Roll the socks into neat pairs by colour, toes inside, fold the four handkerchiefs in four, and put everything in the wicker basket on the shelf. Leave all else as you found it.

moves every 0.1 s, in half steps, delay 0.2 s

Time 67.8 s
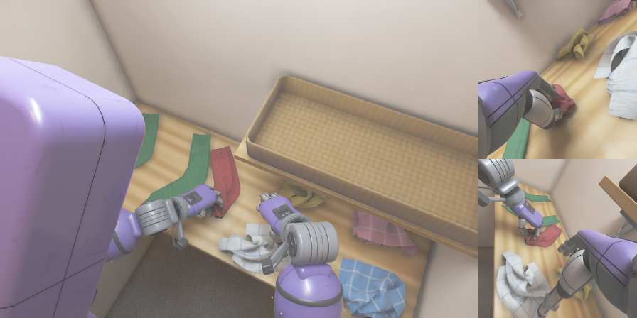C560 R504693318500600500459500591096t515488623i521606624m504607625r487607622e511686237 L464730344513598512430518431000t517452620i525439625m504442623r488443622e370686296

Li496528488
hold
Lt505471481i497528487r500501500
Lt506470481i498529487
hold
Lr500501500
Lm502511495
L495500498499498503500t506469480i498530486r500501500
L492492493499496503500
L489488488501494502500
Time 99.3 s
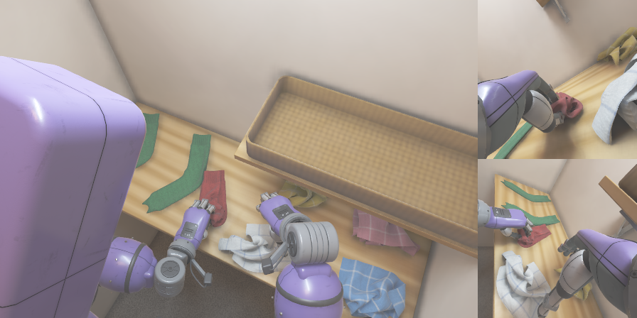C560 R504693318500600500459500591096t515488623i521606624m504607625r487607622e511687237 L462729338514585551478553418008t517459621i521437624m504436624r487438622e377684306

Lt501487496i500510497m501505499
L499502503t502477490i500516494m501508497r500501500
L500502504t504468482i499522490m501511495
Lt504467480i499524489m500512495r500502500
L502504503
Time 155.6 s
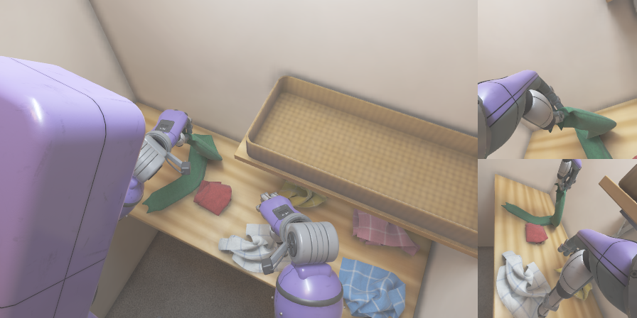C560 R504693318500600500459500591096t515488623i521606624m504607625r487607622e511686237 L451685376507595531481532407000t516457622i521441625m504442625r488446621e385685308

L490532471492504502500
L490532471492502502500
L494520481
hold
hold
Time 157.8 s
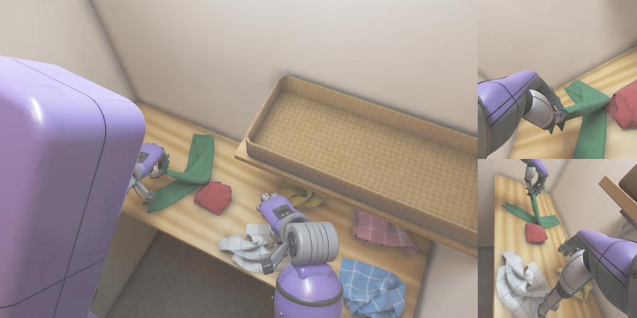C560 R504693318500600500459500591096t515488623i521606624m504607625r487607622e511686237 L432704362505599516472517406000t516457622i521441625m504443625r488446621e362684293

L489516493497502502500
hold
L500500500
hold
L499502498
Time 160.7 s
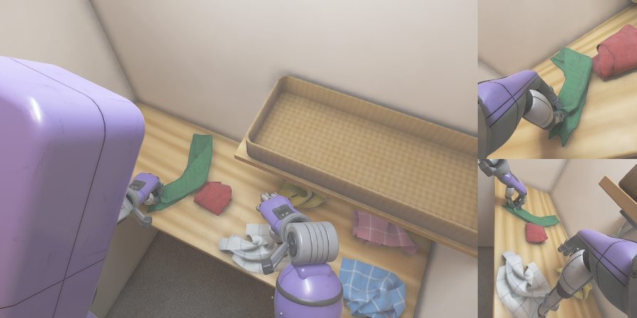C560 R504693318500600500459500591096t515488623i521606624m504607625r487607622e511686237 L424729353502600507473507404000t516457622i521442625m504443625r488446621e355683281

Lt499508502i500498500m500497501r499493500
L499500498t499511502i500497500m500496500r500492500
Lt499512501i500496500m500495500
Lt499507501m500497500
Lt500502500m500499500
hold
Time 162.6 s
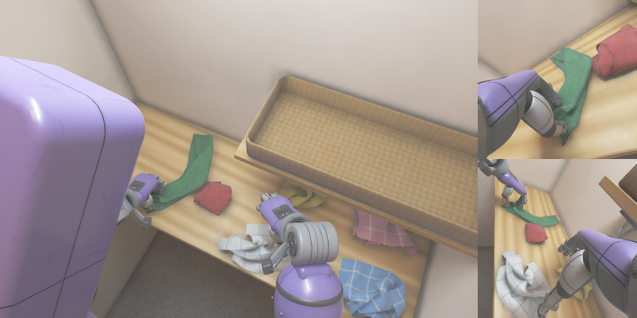C560 R504693318500600500459500591096t515488623i521606624m504607625r487607622e511686237 L424729353502600507473507404030t515476624i521431625m504430625r488429622e355682281

hold
L499492498t501500500
L499478498m500501500
L499468498t500498500m500501500r500504500
L499464498t500493499i500503500m500502500r500505500
L498464497t500499500i500499500m500499500r500503500
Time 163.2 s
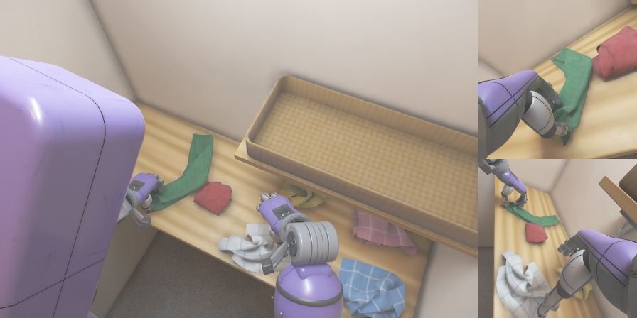C560 R504693318500600500459500591096t515488623i521606624m504607625r487607622e511686237 L423726353502600507473507404035t515478624i521428625m504428625r488428622e354682281

L496464498t500495499i500502500m500502500r500503500
L497472499t500502500m500501500r500498500
L498486501m500501500
Lt500503501
hold
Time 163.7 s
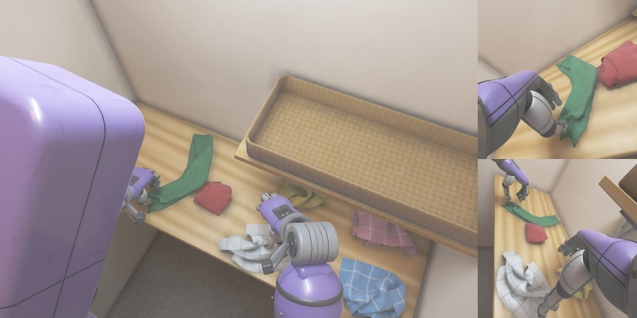C560 R504693318500600500459500591096t515488623i521606624m504607625r487607622e511686237 L423718352502600507473508404028t515474624i521430625m504430625r488432622e353681283

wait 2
L500500500498504501500
L500502500495508503500e508506498
L497504499492514507500e517512490
L497504499491520508500e525516483
L495502498490526506500e529516482
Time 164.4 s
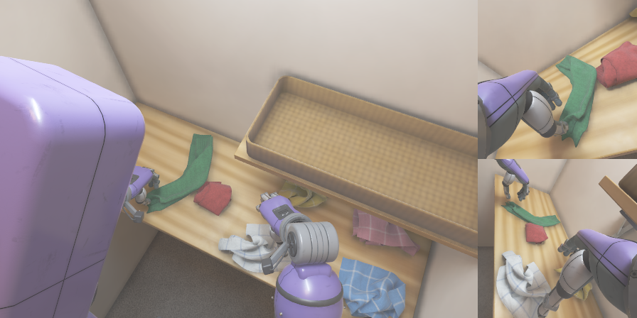C560 R504693318500600500459500591096t515488623i521606624m504607625r487607622e511686237 L423718352501600506471506405031t515477625i521431625m504430625r488430622e353681283

L496502498490532503500e532518480
L495502496492538502500e536520475
L495498496495542498500e541520475
L497496495498542497500e541518475
L497496495502542492500e541516475
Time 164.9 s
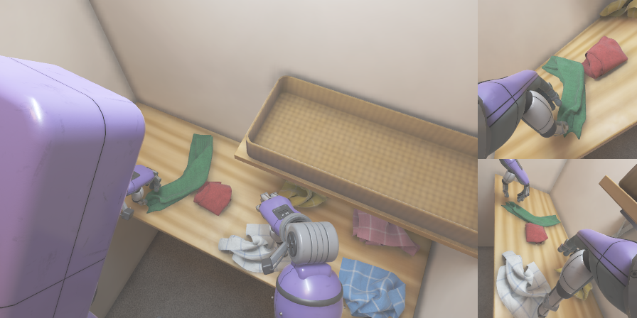C560 R504693318500600500459500591096t515488623i521606624m504607625r487607622e511686237 L422718351497600498448497414031t515477625i521431625m504430625r488430622e361686278

L497494495506540490500e539514476
L497494495508534491500e534510479
L498494497511530491500e531508482
L497494499511522491500e524506486
L497496499508516493500e517504490
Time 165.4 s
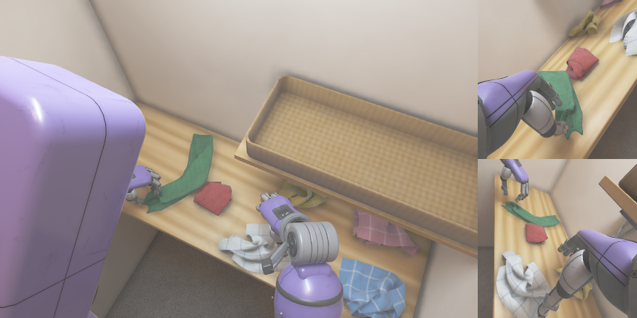C560 R504693318500600500459500591096t515488623i521606624m504607625r487607622e511686237 L421717350504600500422503437031t515477625i521431625m504430625r488430622e371689272

hold
L500500500502504499500
hold
L500500500
hold
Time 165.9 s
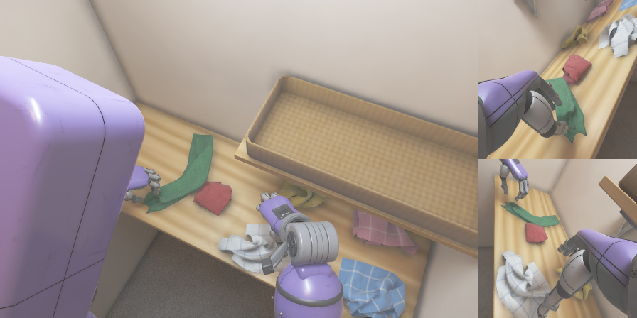C560 R504693318500600500459500591096t515488623i521606624m504607625r487607622e511686237 L421716350509599506415511448031t515477625i521431625m504430625r488430622e374690270

L501502502
L502514503e484496504
L503526505500502500500e473494509
L502532508
L502532508500504500500
L505528509
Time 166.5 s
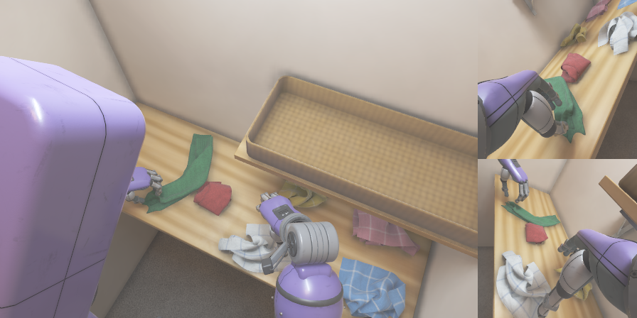C560 R504693318500600500459500591096t515488623i521606624m504607625r487607622e511687237 L421721351509599505414510449031t515477625i521431625m504430625r488430622e371690271

L504528507500504500500
L502524503
L500518500
L500514500
L500514500
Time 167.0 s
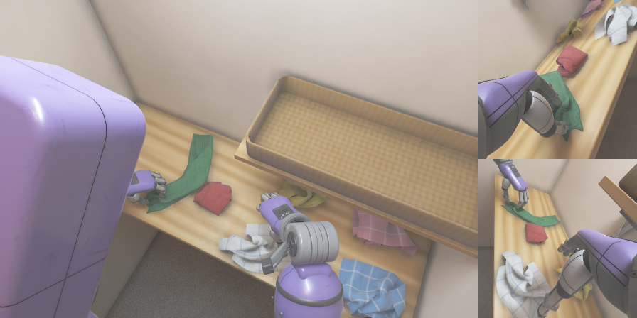C560 R504693318500600500459500591096t515488623i521606624m504607625r487607622e511687237 L422727352509599505413510451031t515477625i521431625m504430625r488430622e371690272

L500514500
L500514500
hold
Lt500497500i500502500m500502500r500502500
L503506501t500493499r500505500
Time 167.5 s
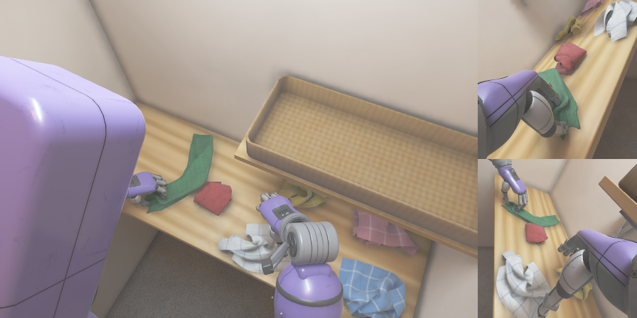C560 R504693318500600500459500591096t515488623i521606624m504607625r487607622e511686237 L422729352509599505413510451031t515476624i521431625m504430625r488430622e371690272

Lt501485497i500506499m500504499
L504506502t502478493i500511497m500506498r500504500
L504504502t502482494m500506498r500503500
L505502502t501488496i500508498m500505499r500503500
L505502502r500503500
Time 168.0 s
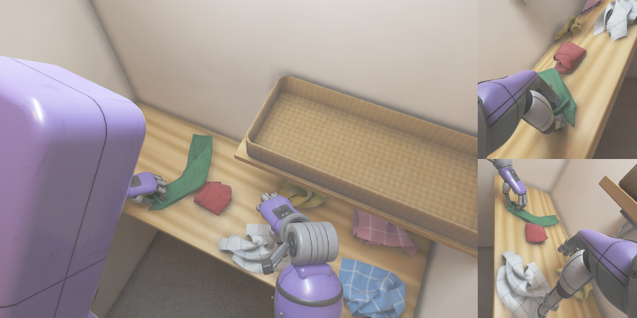C560 R504693318500600500459500591096t515488623i521606624m504607625r487607622e511687237 L423730353509599505413510451004t516457619i521439623m504436623r488435622e372690272

L504500502i499506499m500502500r500503500
L504500502t501494498m500503500r500503500e491498505
L504502502t501493498i499507499e491498505
L504502502t501492498i500507498m500503500r500502500e498498504
L505502504t501491497i500508498m500503500r500502500e502500503
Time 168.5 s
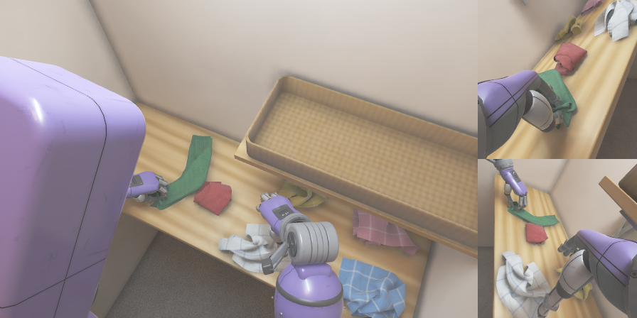C560 R504693318500600500459500591096t515488623i521606624m504607625r487607622e511687237 L424730353509599505413510451001t516457620i520441624m504440623r488440622e371690273

L505502504r500503500
L504504502t501490496i500509497m500504499
L504502502
Lr500501500
Lt501489496i499509497
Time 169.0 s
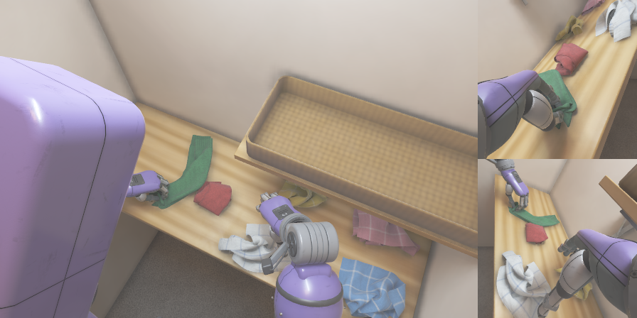C560 R504693318500600500459500591096t515488623i521606624m504607625r487607622e511686237 L425730354509599505413510451001t516457621i521441624m504441624r488443622e371690274

hold
Lm501504499
L500504500i500510497r500501500
hold
Lt501489496
Lt501488495i499511496m500505498r500501500
Lt502481491i499515494m500507497
Lt504469482i498522490m500511495
Lt505467480i498524489m500512495
hold
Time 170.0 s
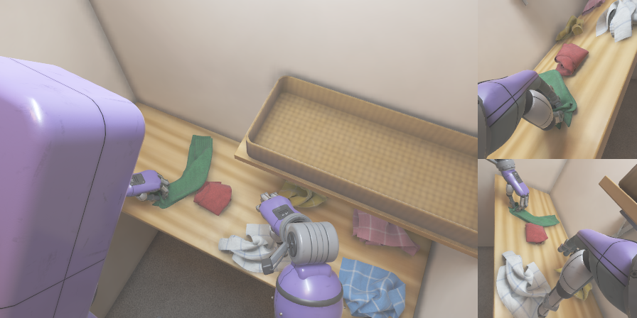C560 R504693318500600500459500591096t515488623i521606624m504607625r487607622e511686237 L425730354509599505413511451000t516457621i522441625m504442624r488445622e372690274

Lt503468480m501510495r500501500
Li495525488m501510495r500502500
L496504498t504468479
L490500494499500503500i496526488
L482496492498500504500i498527488
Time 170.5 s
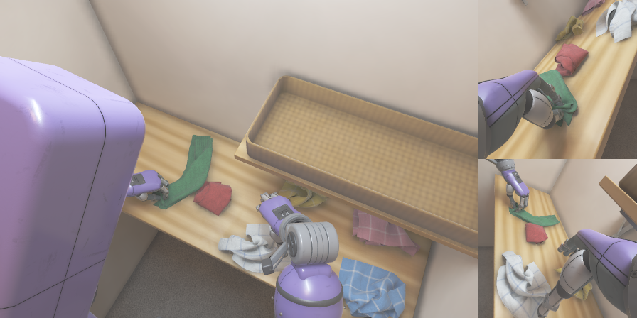C560 R504693318500600500459500591096t515488623i521606624m504607625r487607622e511686237 L425730354509599505413511451000t516454621i522440625m503445624r488447622e372690274

L478494489498500504500
L480492488498500504500t505468479r500501500
L479490487498500505500t505467479i498527487m501511495
L480490488497500506500
L480490488i498528487
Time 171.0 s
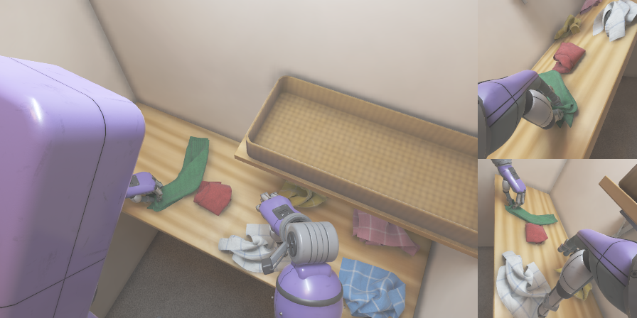C560 R504693318500600500459500591096t515488623i521606624m504607625r487607622e511686237 L421729351507600504413507451000t516454621i521440626m503445623r488447622e369689273

L483490491495500507500r500501500
L496490498492500514500
L509488504488500520500t506466478
L516488507486500524500m502511495
L516488507486500524500
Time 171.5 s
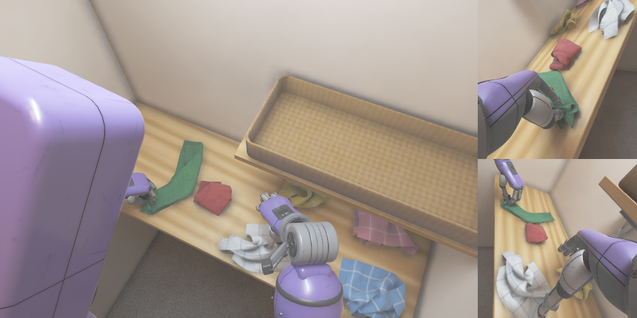C560 R504693318500600500459500591096t515488623i521606624m504607625r487607622e511686237 L417726349498600499413498451000t516454621i522441626m502446624r488449622e366688273

L514488508486500524500i498528486r500501500
L516490507486500524500i498529486
L519494510485500527500
L522502511484500529500t506465478e545500559
L523504512484500529500
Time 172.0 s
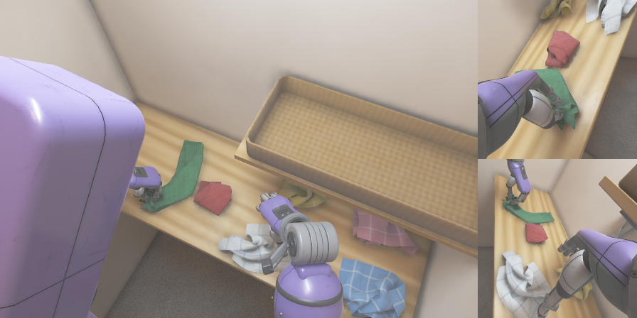C560 R504693318500600500459500591096t515488623i521606624m504607625r487607622e511686237 L420723351474596485417471453000t515454621i521441626m502447624r488449622e373689290

L523506512484500528500
L523504512484500528500
L523506512484500528500
L519508510486500524500
L514510508489500522500
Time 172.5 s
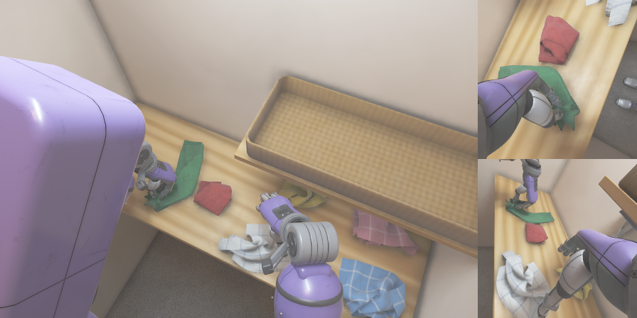C560 R504693318500600500459500591096t515488623i521606624m504607625r487607622e511687237 L425724353454584473426446459000t515454622i521440626m502447624r488450622e383687302

L510512506490500519500
L510512506490500519500
L512512505488500520500
L510510506489500518500
Le511488519
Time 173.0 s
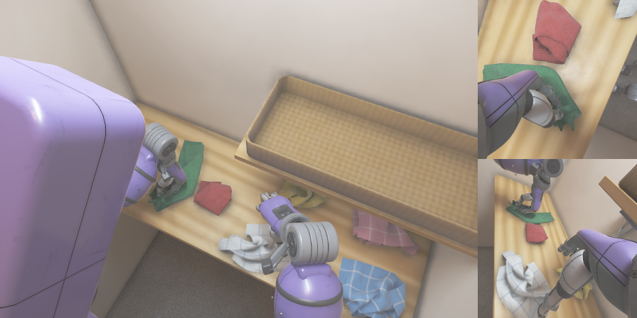C560 R504693318500600500459500591096t515488623i521606624m504607625r487607622e511687237 L428726355437569464440428466000t515454622i521440626m502447624r488450622e394684312

L501502502499500503500
hold
hold
hold
Lt506466479i499528487
L499498498t504478488i499521491m502506497r500498500
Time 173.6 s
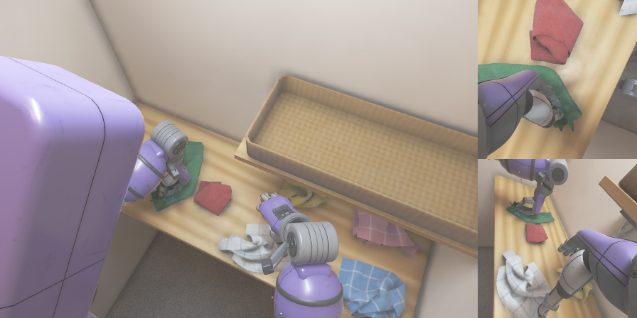C560 R504693318500600500459500591096t515488623i521606624m504607625r487607622e511686237 L428727355434566463443425467000t515454622i521440626m502447624r488450622e396682315

L498496497t501498499i500508497m502499500r500493500
L496494498t500509502i501502499m501496501r500492500
Lt500515502i501498499m501492501r500491500
L497496499t499512503i500500499m501495501r500497500
L497496499t500512501i500495500m501492500r500494500
L497494499t500503500i500497500m500497500r500497500
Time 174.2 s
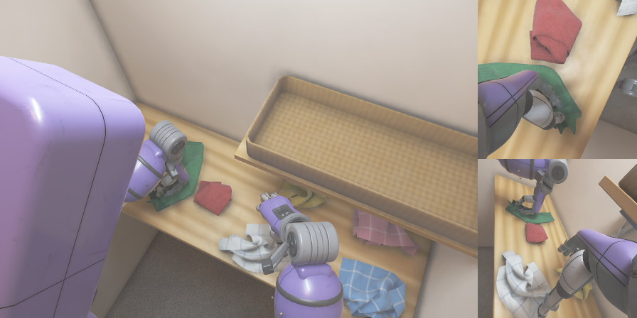C560 R504693318500600500459500591096t515488623i521606624m504607625r487607622e511686237 L428726355434566463443425467008t515464624i521441625m504441625r488441621e395682314

L504494502502500496500t500502500i500496501m500497500r500496500
L510492506505500493500r500498500
L513490507506500490500r500498500
L513490507506500490500i500499500m500499500
L513490507506500490500
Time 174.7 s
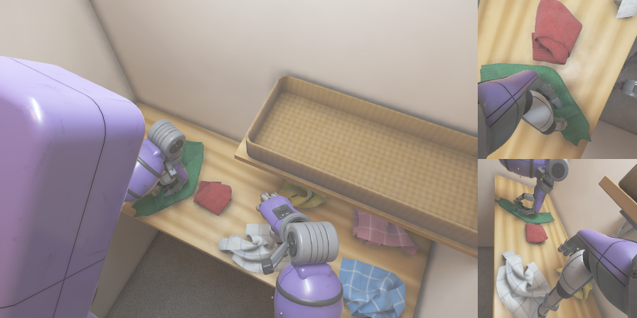C560 R504693318500600500459500591096t515488623i521606624m504607625r487607622e511686237 L428724355436568464441426466019t515471625i521436626m504436625r488436622e394682314

L513490507505500488500t500501500i500499500m500498500r500499500
L507486505509500483500t500502500i500498500m500498500r500498500
L501480502514500476500i500499500
L497476499516500472500t500503500i500497500m500497500r500497500
L496476498516500471500t500501500i500499500m500499500r500499500
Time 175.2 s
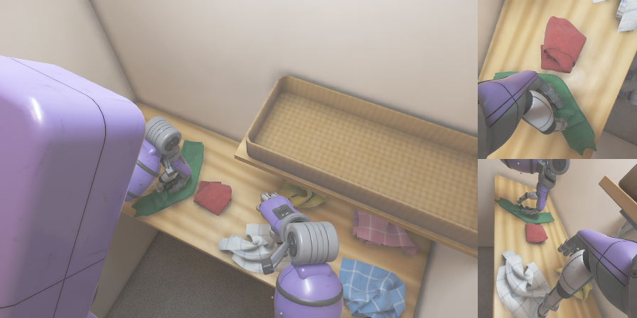C560 R504693318500600500459500591096t515488623i521606624m504607625r487607622e511686237 L432721357445578469432437461023t515472625i521434626m504434625r488434622e392684311

L497476499516500471500t500503500i500496500m500497500r500497500
L496478498516500472500t500501500i500499500m500499500r500499500
L491486496516500472500t500503500i500497500m500497500r500497500
L485494490515500473500t500501500i500499500m500499500r500499500
L482498489514500472500t500502500i500498500m500498500r500498500
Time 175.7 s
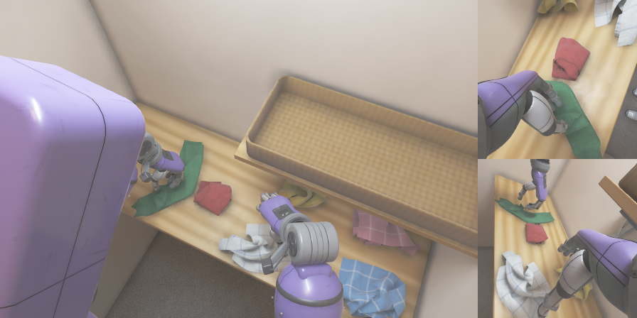C560 R504693318500600500459500591096t515488623i521606624m504607625r487607622e511686237 L432716357465592481420460455028t515475625i521431626m504431625r488431622e385686305

L482498489515500473500
L481498490515500473500t500502500r500498500
L481498490515500473500r500499500
L481500490515500473500i500499500m500499500r500499500
L482500489515500473500t501501500
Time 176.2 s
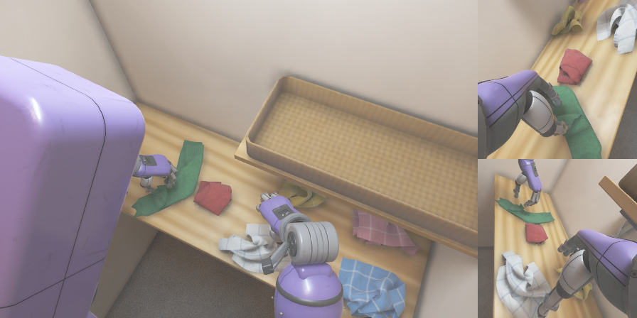C560 R504693318500600500459500591096t515488623i521606624m504607625r487607622e511686237 L428715355491599495413490451033t515477625i521429626m504429626r488428622e373689288

L482500489515500473500t501501500i500499500m500499500r500499500e482500436
L482500489515500473500
L489500493509500483500
hold
L501500502500500500500
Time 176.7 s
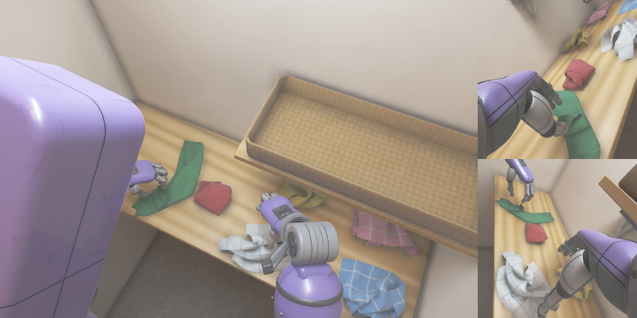C560 R504693318500600500459500591096t515488623i521606624m504607625r487607622e511686237 L425715353514599508414516451035t515478625i521428626m504428626r488427622e368689274

hold
L496502498502498499500t500502500i500499500m500499500r500499500
L482510485507494492500t500503500i500497500m500497500r500497500
L465520471511488482500t500501500i500499500m500499500r500499500
L455524466513484479500t500505500i500495500m500495500r500496500e471476408
